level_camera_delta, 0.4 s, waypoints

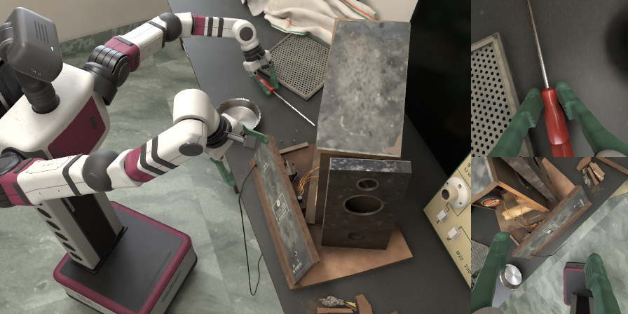R -52 948 672, 42 90 9, -65 37 -67, 100. L 13 1331 1228, 36 86 -37, -77 5 -63, 19. Camera 1349, -6 81 58, 100 8 0

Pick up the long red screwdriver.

R497499496514514502460 L492456497498502502481
